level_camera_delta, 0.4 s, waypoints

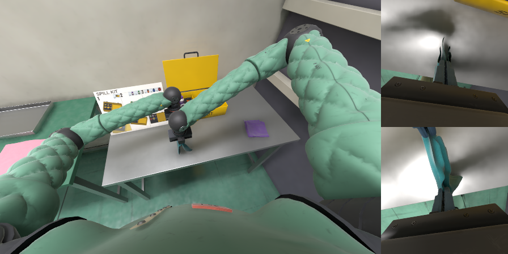R -54 608 364, -3 99 12, 97 0 23, 3. L -84 610 482, 3 99 -11, 97 0 23, 3. Base. Head -5 52. Camera 754, 0 79 61, 100 0 0

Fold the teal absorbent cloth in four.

R445470485500500500503 L445470490499500500498 B500500499
